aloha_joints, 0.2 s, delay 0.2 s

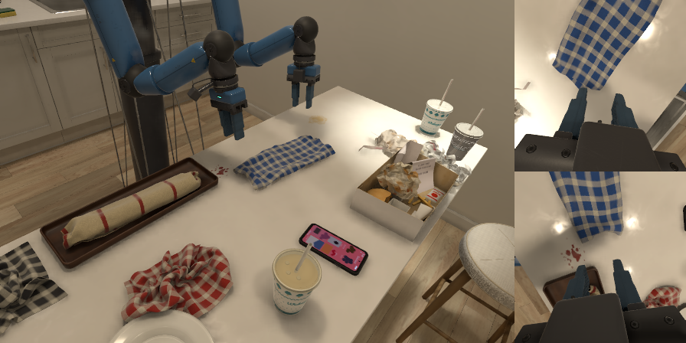R joints -17 12 115 -3 -112 -70, 506 -95 1069, 26 3 -97, 96 -8 26, 36. L joints 2 11 115 5 -114 -77, 511 215 1061, 21 -7 -98, -96 -22 -19, 37. Torso joints 809. Base. Camera 1043 -650 1560, -49 61 -63, 73 67 9
[0.037, 0.192, 2.002, 0.083, -1.985, -1.348, 0.39, -0.300, 0.201, 2.011, -0.052, -1.953, -1.222, 0.38, 0.809, 0.000, 0.000, 0.000]

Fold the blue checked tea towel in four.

[0.109, 0.186, 2.011, 0.105, -1.989, -1.546, 0.39, -0.355, 0.228, 1.961, -0.080, -1.972, -1.211, 0.38, 0.809, 0.000, 0.000, 0.000]
